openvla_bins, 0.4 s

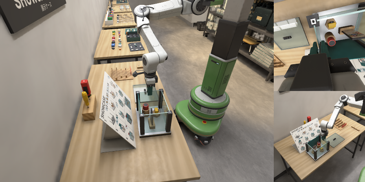R 80 8 992, 4 80 60, 10 60 -79, 15. Base. Camera 768, -4 -80 -60

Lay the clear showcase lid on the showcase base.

127 106 111 128 137 134 41 128 128 128
